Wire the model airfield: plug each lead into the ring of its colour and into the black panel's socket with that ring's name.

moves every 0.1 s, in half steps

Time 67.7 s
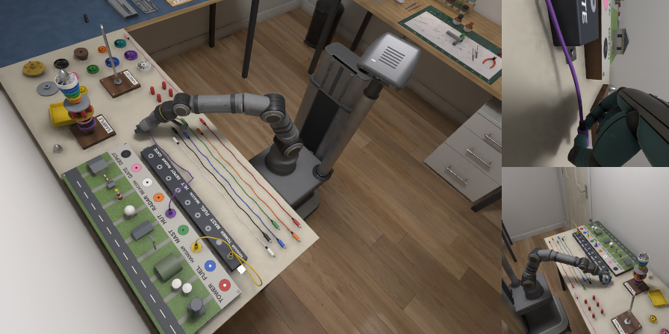C557 R432742442455577546427498432002t515528590i515549591m505537554e549702442

R515424480472514490500t501503499i501497499m500501499
R519422475466516489500m500501500
R522420471461516488500t500503499
R525424466459516489500t500504499i500496499
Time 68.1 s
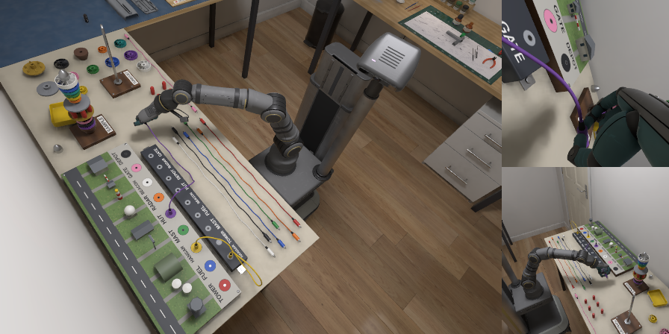C557 R436729437464588532420489441003t515528590i516549591m505538553e549702442

R529432461458518487500
R536444457459518489500
R540456449458518487500
R546466443459518489500
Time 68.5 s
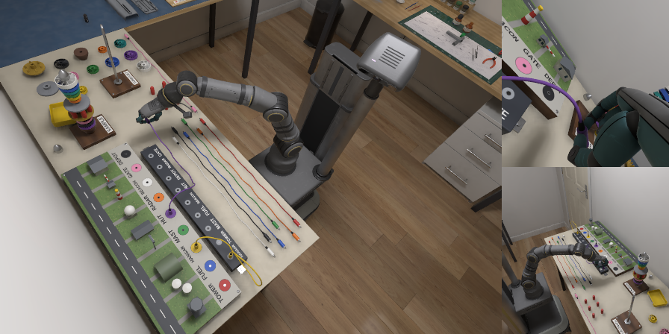C557 R442719428473596512413481454003t515528590i515548592m505538553e551701442

R549476436459518486500
R554484433461518488500
R555488432459518486500
R557488430458516487500
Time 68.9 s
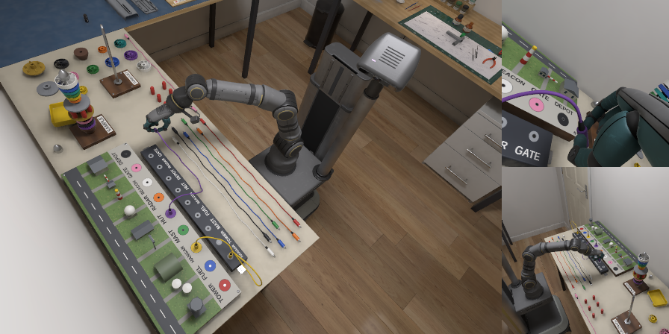C557 R452716416480598491407478469003t515528590i515548592m505538553e558698443

R556488429458516487500
R556488429459518489500
R556490429461518488500
R557490430459518486500
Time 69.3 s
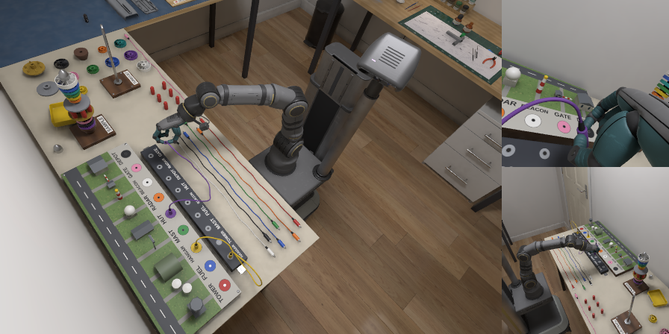C557 R462714402484594468404479485003t515528590i515548592m505538553e566696446

R555490432458518487500
R555490432458518487500
R552494431458516487500
R548500432459516486500
